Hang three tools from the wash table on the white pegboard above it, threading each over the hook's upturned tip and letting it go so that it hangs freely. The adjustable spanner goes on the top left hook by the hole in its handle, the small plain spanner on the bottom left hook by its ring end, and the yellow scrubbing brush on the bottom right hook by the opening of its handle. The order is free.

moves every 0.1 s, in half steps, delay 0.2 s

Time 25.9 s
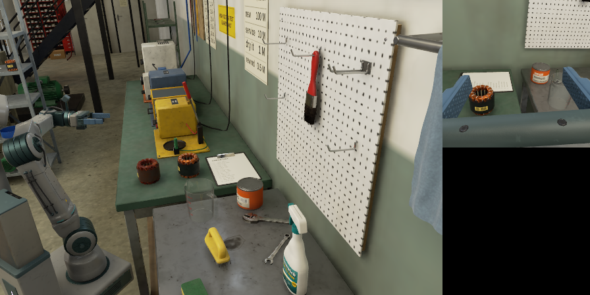C526 R371624594599507509509485402110e333617504

hold
R500498500
R500492500e500492500
R500482500e500480500
R500472500e500470500
R500464500e500462500
R500456500e500458500
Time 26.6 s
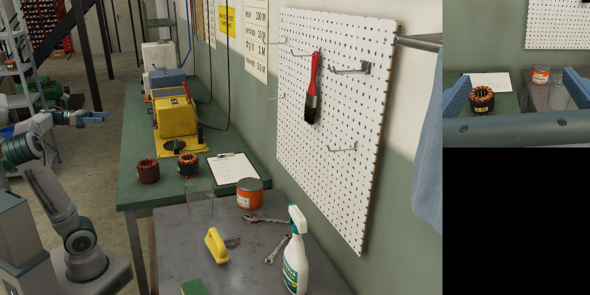C526 R371622594599507509510485402110e333613504

R500448500e500456500
R500446500e500456500
R500448500e500456500
R503454499e500456500
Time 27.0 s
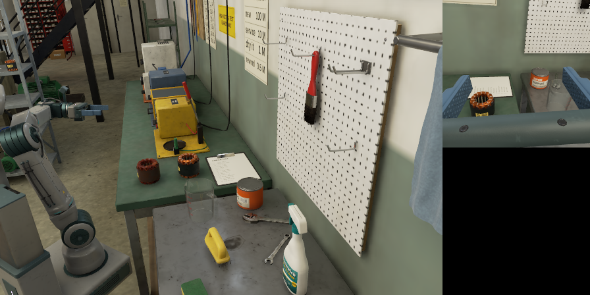C526 R371612594599507509510485402110e333604504

R503456499e500456500
R500456500e500456500
R500458500e500456500
R500458500e500456500
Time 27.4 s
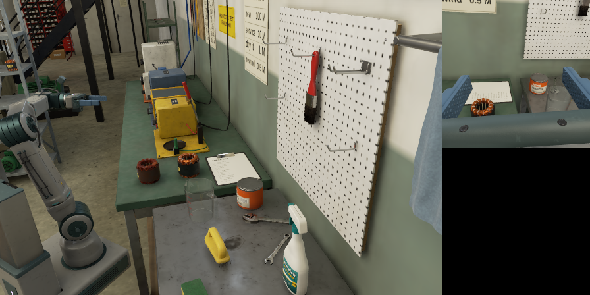C526 R371603594599507509510485402110e333598504

R500458500e500456500
R500456500e500456500
R500458500e500456500
R500454500e500456500
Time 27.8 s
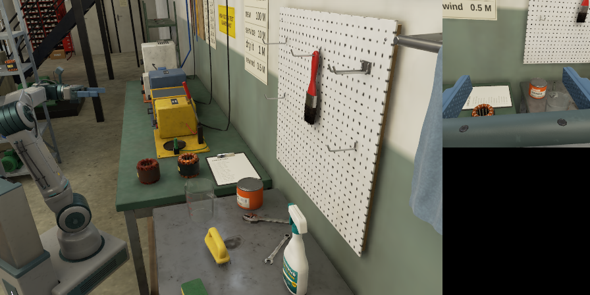C526 R371595594599507509510485402110e333589504

R500456500e500456500
R500456500e500456500
R502458501e500456500
R500456500e500456500
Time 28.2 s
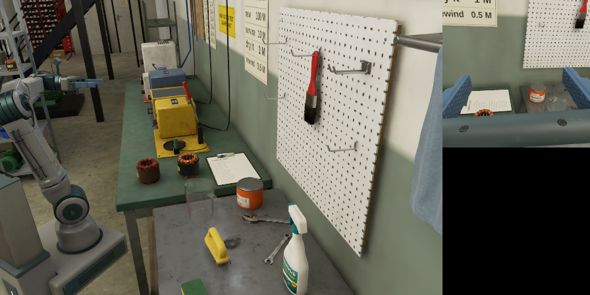C526 R371585594599507509510485402110e333579504

R501456498e500456500
R500458500e500456500
R500456500e500456500
R500454500e500456500
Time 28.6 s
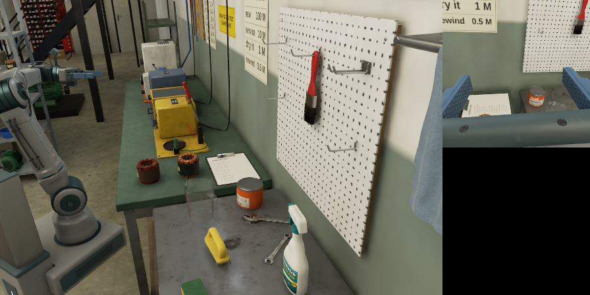C526 R371576594599507509510485402110e333570504

R500456500e500456500
R501458498e500456500
R500458500e500456500
R500458500e500456500
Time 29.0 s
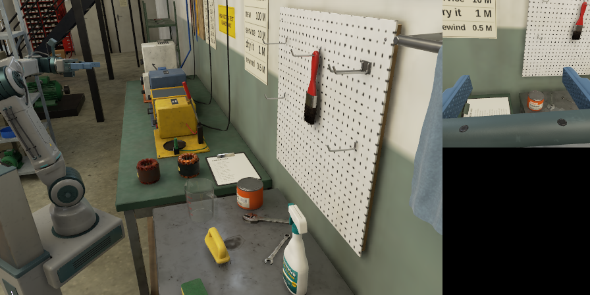C526 R371566594599507509510485402110e333559504

R502462501e500456500
R502472501e500460500
R500482500e500474500
R500490500e500488500
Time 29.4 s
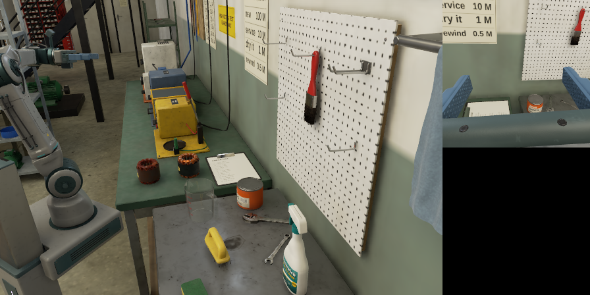C526 R371559594599507509510485402110e333552504

R500496500
hold
hold
hold
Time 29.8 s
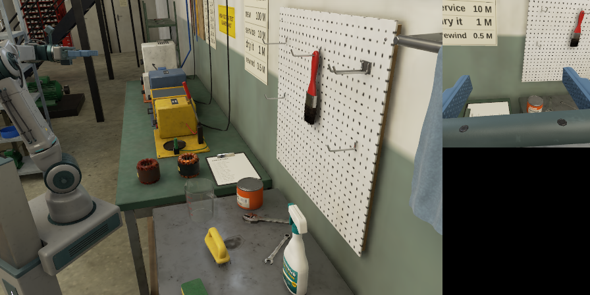C526 R371557594599507509510485402110e333549504

hold
R506500500503502503500
R519504501508504507500
R533508504513506511500
R547514505519510518500
R562518505527514525500
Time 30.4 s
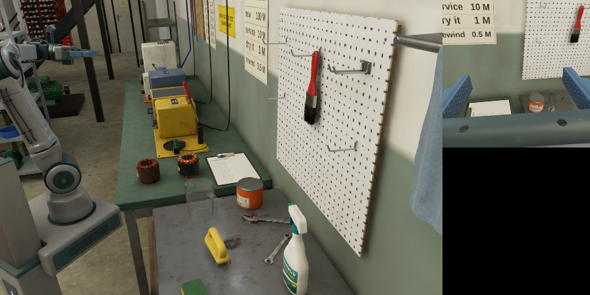C526 R373557595599510507508489401110e334549504

R575524505534520528500
R587530503541524533500
R597536503546530537500
R609542501552538539500
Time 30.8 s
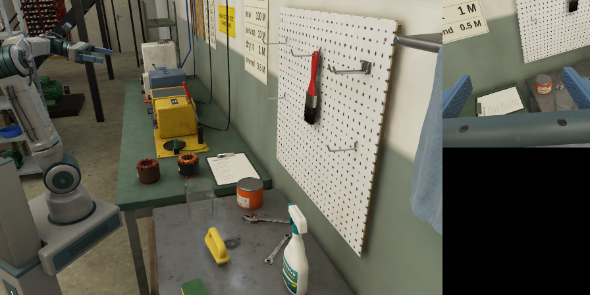C526 R386562596596527500497510401110e339547508

R618550498556546538500
R624558494560554538500
R626562488564562539500
R632568484567572538500
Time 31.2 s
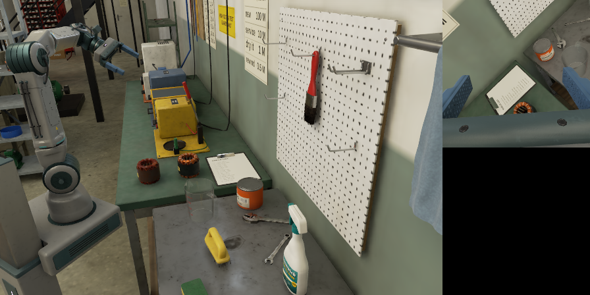C526 R409571596583554489463540416110e352546514

R638574480567582536500e595512526
R641580472566590536500e596518524
R639584467563598532500e597524520
R640586457560606529500
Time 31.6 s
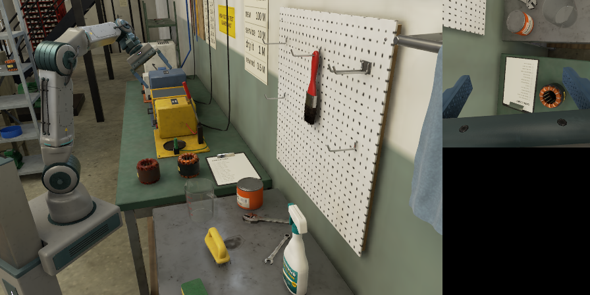C526 R437585593556581483418551473110e371547520

R643590452556612528500
R642592441552616526500
R641596434546620524500
R638596424541624522500
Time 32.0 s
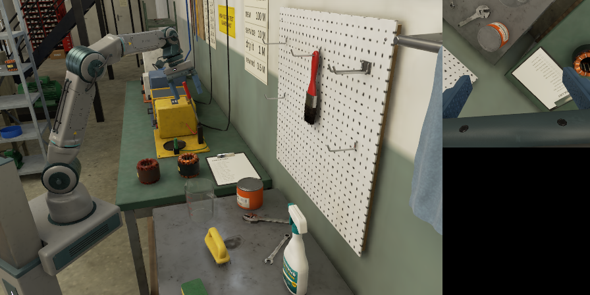C526 R469606582522597491428522565110e397556523

R635598416537624521500
R629598408533624519500e586560481
R623598401527620519500e581564479
R614596398523618517500e576566475
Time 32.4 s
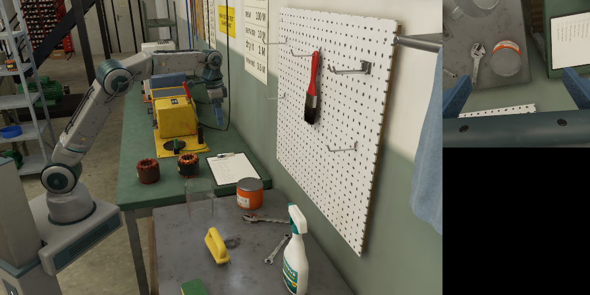C526 R498626566504600508506492600110e417568520

R605596392521614517500e570566469
R596592389518608515500e562568466
R585588389516602515500e554566465
R575584394515596512500e547564467
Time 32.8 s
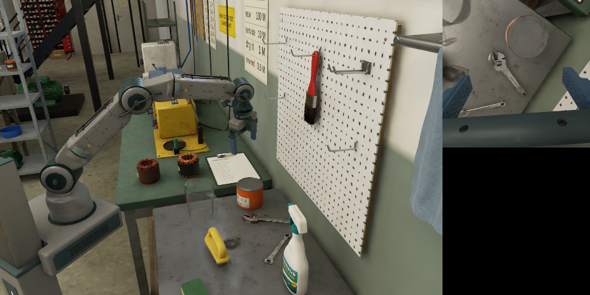C526 R518644547502598519571485569110e429578516

R563578396513588511500e539562466
R555572401509580510500e534558468
R546566408509572510500e527554469
R538560418508564507500
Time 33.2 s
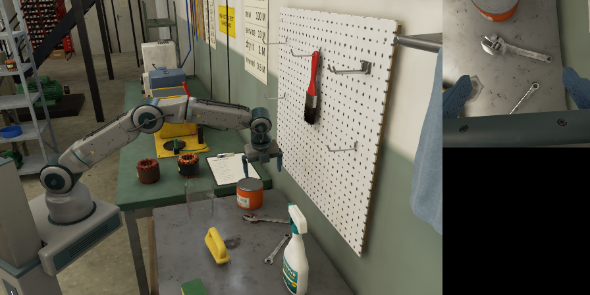C526 R533661525508596526599490508110e440592509

R530552428507556505500
R523544438505548504500
R519536450505540504500
R515528461505530504500
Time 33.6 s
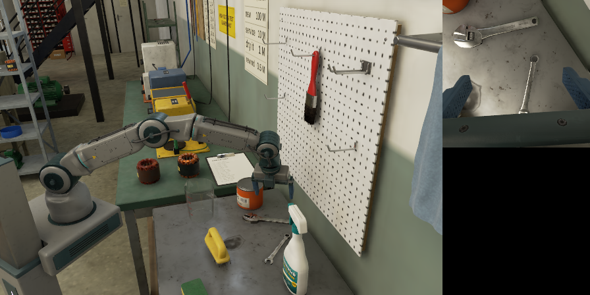C526 R540672508514595526593496464110e445603502

R510520469503522503500e507522494
R505512482502514501500
R502506494
hold
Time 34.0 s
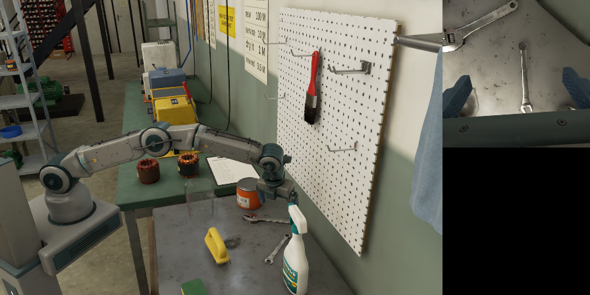C526 R543678500516595526584500446110e447609499

hold
hold
R503532499500500500460
R503566497500500500460
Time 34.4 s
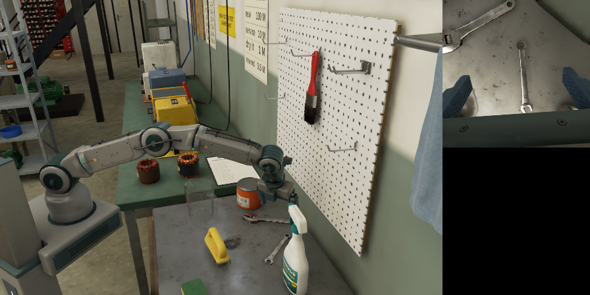C526 R543679500517595526583500445110e447609499

R503588497500500500460
R505584498498500499466
R503582497
R505580498
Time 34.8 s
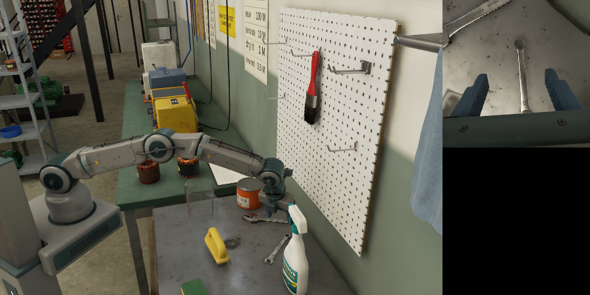C526 R544692500517595526583500445052e449614498

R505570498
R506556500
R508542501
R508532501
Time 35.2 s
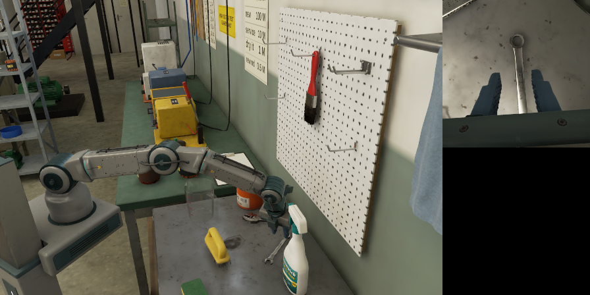C526 R545708499517595525583500445036e452627498

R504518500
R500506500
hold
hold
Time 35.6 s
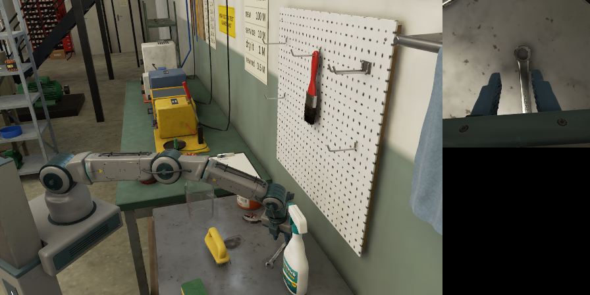C526 R546713499517595525583500445036e452633497

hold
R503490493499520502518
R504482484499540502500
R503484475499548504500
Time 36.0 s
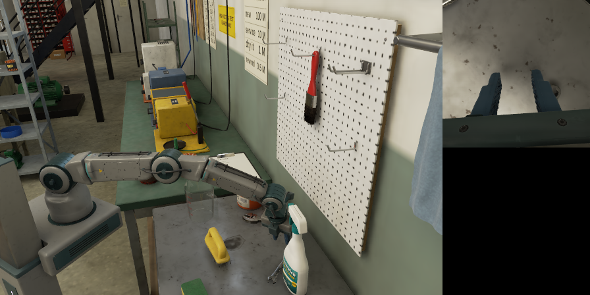C526 R546713499517595525583500444036e452633497

R502494473499550504500
R503502469497550503500
R503502469497550503500
R501504468497550503500
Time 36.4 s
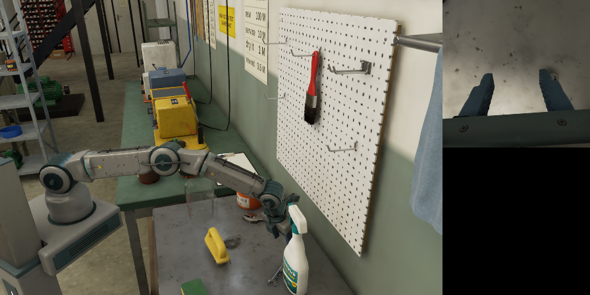C526 R547710493523596516555501417054e452626500

R503508469497548503500
R502518477499534502500
R500524489499518502500
R500518496
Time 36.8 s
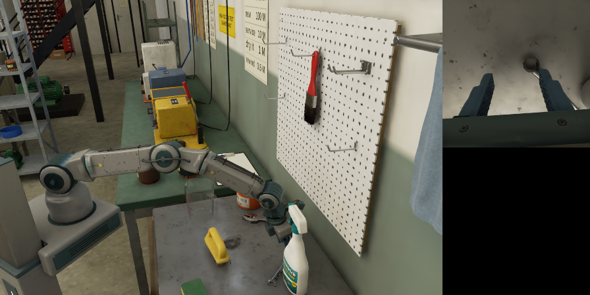C526 R547712488524597507528500404054e452626501

hold
hold
hold
R502492501501500496500
R504486500500500494520
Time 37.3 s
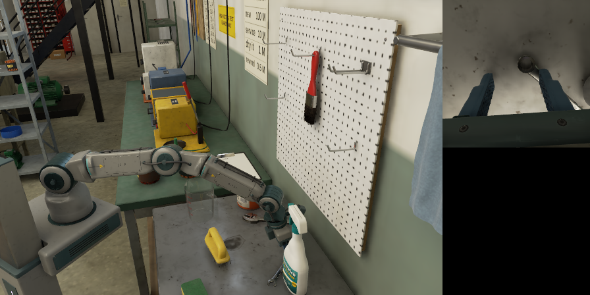C526 R547715487524597506524500403054e452629502

R510486497501500492500
R513496499502500490500
R516506498502500490500
R511512500
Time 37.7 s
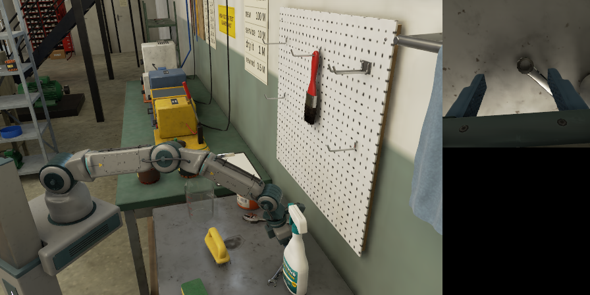C526 R549713487528596507523500403074e452626501

R504510500
hold
hold
hold
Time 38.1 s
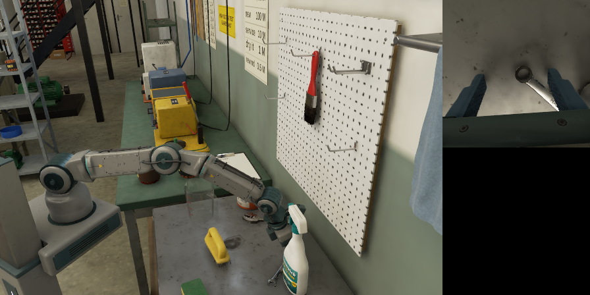C526 R551714487531595507524500403074e452628501

R500502500
R500504500
R500506500
R500504500501500498500
R500506500
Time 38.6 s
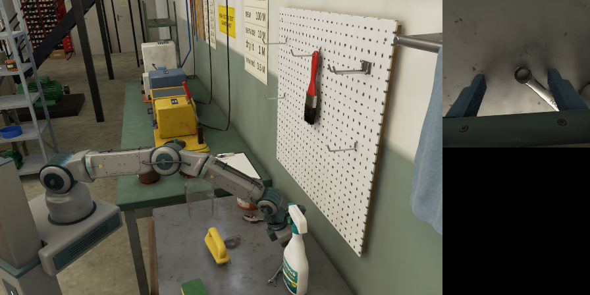C526 R551715486532595507524500403074e452628501

R500504500
R500506500
R500506500
R498506499
